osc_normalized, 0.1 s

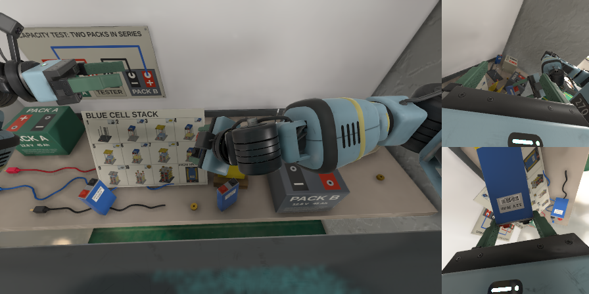R 408 41 287, 60 52 -62, -80 31 -52, 69. L 456 192 455, 32 -95 -7, -92 -33 23, 110. Base. Camera 98 -3 634, 66 -2 -76, -4 -100 0

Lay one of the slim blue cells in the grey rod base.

[0.048, -0.094, 0.011, -0.103, -0.021, 0.049, -0.09, 0.000, 0.000, 0.000, 0.000, 0.000, 0.000, -1.00, 0.000, 0.000, 0.000]
